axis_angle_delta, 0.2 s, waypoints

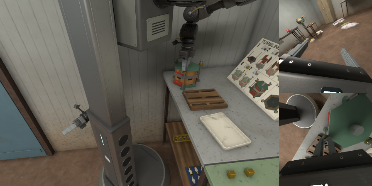R 381 -112 999, 0 0 -100, 99 15 0, 16. L -284 220 747, -99 -1 -14, 8 77 -63, 110. Base. Camera -399 -533 1422, 57 59 -57, 70 -71 -5

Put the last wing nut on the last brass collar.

right position: 0.0 0.0 -0.4; rotation: 0.62 0.02 -0.78 0.4; gripper: 0.0
left position: 0.1 0.0 0.1
base: 0.0 0.0 0.0
